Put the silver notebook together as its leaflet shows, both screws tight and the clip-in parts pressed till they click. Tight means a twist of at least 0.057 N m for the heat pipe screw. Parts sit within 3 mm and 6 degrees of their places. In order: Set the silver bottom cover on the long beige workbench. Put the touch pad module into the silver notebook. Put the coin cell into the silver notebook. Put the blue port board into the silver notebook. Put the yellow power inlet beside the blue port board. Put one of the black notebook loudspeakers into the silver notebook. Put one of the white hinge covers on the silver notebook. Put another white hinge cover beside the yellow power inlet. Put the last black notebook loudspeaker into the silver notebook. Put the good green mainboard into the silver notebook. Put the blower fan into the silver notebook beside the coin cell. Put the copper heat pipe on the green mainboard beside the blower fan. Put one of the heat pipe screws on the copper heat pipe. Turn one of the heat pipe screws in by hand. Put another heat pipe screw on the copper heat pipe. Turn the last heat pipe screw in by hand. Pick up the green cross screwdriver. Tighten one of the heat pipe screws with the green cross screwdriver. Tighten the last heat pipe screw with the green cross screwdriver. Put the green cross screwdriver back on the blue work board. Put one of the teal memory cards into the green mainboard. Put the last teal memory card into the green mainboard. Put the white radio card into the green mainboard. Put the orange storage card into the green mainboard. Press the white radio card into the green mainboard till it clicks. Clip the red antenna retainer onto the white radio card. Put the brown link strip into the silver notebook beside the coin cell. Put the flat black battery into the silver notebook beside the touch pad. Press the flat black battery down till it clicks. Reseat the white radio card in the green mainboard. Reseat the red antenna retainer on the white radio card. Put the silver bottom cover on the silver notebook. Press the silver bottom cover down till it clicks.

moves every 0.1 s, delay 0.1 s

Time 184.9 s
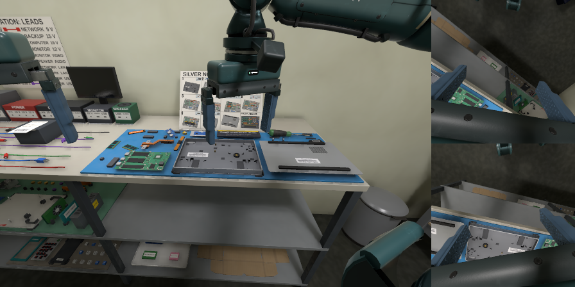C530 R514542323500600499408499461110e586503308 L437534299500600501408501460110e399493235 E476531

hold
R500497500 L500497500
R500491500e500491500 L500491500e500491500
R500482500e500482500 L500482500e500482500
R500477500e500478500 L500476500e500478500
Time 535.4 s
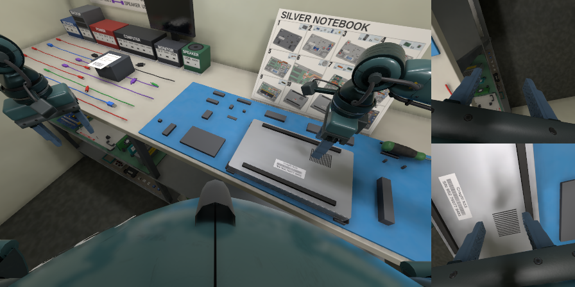C551 R576593319500600500548500588068e630542265 L411590324501600501418501443066e371535259 E500552

R540494509500500500500
R532495507
R524496505
R513498503
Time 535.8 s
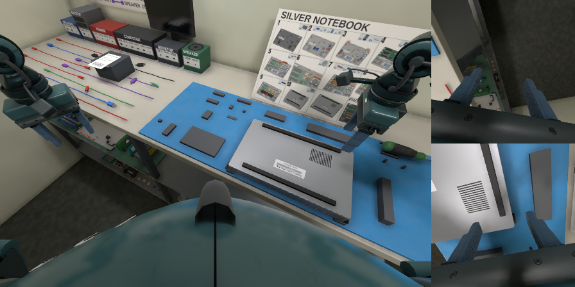C551 R592591322500600499548501588070e633541259 L411590324501600501418501443066e371535259 E500552

hold
hold
hold
R507496491
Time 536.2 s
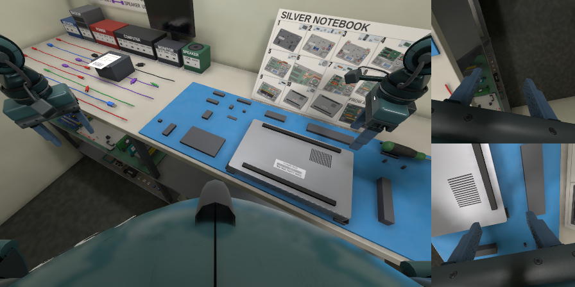C551 R594590322500600499548500588070e633541259 L411590324501600501418501443066e371535259 E500552

R515492482
R522488474
R527486469
R530483464
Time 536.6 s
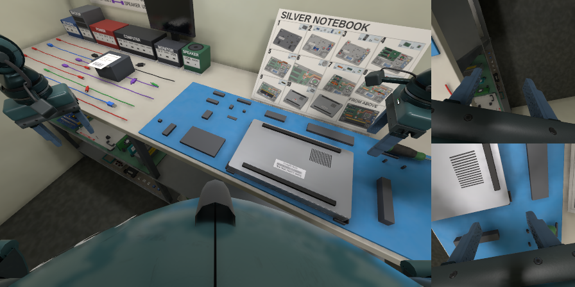C551 R602586314500600500548500588070e635540250 L411590324501600501418501443066e371535259 E500552

R531483462
R530485465
R525487470500501500500e499502464
R520489476e498503472
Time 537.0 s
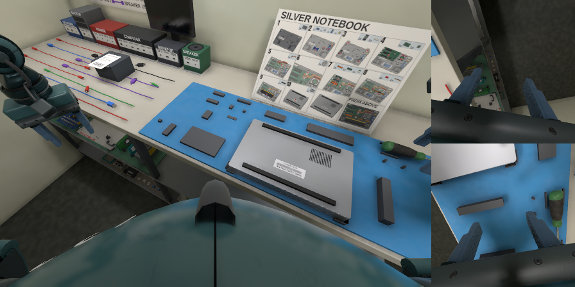C551 R616578296500600500548500587070e636539226 L411590324501600501418501443066e371535259 E500551

R516492482e498503480
R509496490
hold
hold
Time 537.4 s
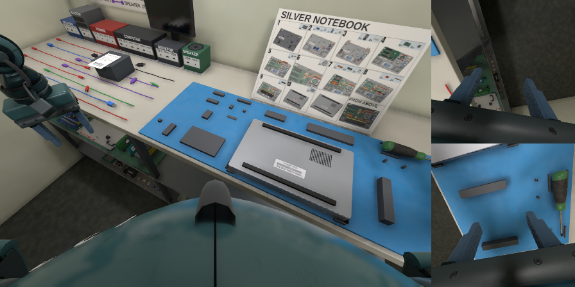C551 R620576291500600500549500587070e636539220 L411590324501600501418501443066e371535259 E500552

hold
hold
hold
hold
